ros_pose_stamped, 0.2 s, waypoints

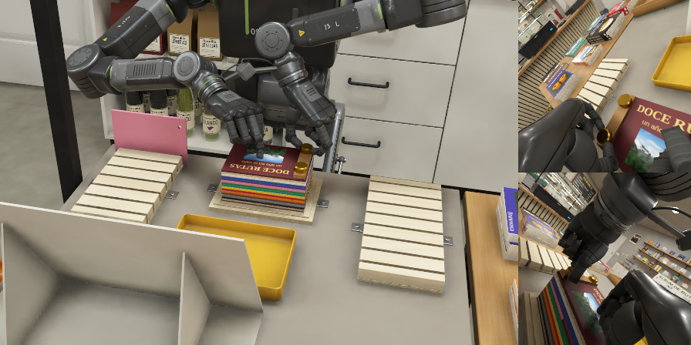R 498 59 884, 36 44 -82, 52 64 57, 0, tips 21 44 80, 17 48 125, 6 44 74, -10 40 66, -22 38 59. L 463 149 882, 0 0 -100, -47 -88 0, 11, tips 19 -29 107, 17 -65 109, 6 -45 63, -10 -42 56, -22 -42 51. Camera 1547 304 1531, -82 -19 -54, -24 97 2
right_pose: {position: {x: 0.4978, y: 0.0595, z: 0.8839}, orientation: {x: 0.322, y: 0.899, z: 0.280, w: 0.102}}
right_gripper: {position: 0.0000}
right_thumb: {thumb_x: 0.0212, thumb_y: 0.0443, thumb_z: 0.0803}
right_index: {index_x: 0.0171, index_y: 0.0481, index_z: 0.1246}
right_middle: {middle_x: 0.0059, middle_y: 0.0440, middle_z: 0.0743}
right_ring: {ring_x: -0.0101, ring_y: 0.0399, ring_z: 0.0664}
right_little: {little_x: -0.0219, little_y: 0.0384, little_z: 0.0594}
left_pose: {position: {x: 0.4632, y: 0.1488, z: 0.8818}, orientation: {x: 0.970, y: -0.241, z: 0.002, w: 0.002}}
left_gripper: {position: 0.0108}
left_thumb: {thumb_x: 0.0194, thumb_y: -0.0289, thumb_z: 0.1067}
left_index: {index_x: 0.0173, index_y: -0.0650, index_z: 0.1086}
left_middle: {middle_x: 0.0064, middle_y: -0.0446, middle_z: 0.0628}
left_ring: {ring_x: -0.0101, ring_y: -0.0423, ring_z: 0.0561}
left_little: {little_x: -0.0218, little_y: -0.0416, little_z: 0.0513}

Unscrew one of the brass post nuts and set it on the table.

right_pose: {position: {x: 0.4981, y: 0.0580, z: 0.8594}, orientation: {x: 0.327, y: 0.904, z: 0.260, w: 0.094}}
right_thumb: {thumb_x: 0.0214, thumb_y: 0.0438, thumb_z: 0.0802}
right_index: {index_x: 0.0223, index_y: 0.0252, index_z: 0.1123}
right_middle: {middle_x: 0.0059, middle_y: 0.0440, middle_z: 0.0742}
right_ring: {ring_x: -0.0101, ring_y: 0.0403, ring_z: 0.0671}
right_little: {little_x: -0.0219, little_y: 0.0384, little_z: 0.0593}
left_pose: {position: {x: 0.4631, y: 0.1486, z: 0.8820}, orientation: {x: 0.965, y: -0.262, z: 0.002, w: 0.002}}
left_gripper: {position: 0.0134}
left_thumb: {thumb_x: 0.0189, thumb_y: -0.0270, thumb_z: 0.1067}
left_index: {index_x: 0.0183, index_y: -0.0663, index_z: 0.1084}
left_middle: {middle_x: 0.0064, middle_y: -0.0441, middle_z: 0.0632}
left_ring: {ring_x: -0.0102, ring_y: -0.0426, ring_z: 0.0557}
left_little: {little_x: -0.0212, little_y: -0.0407, little_z: 0.0520}
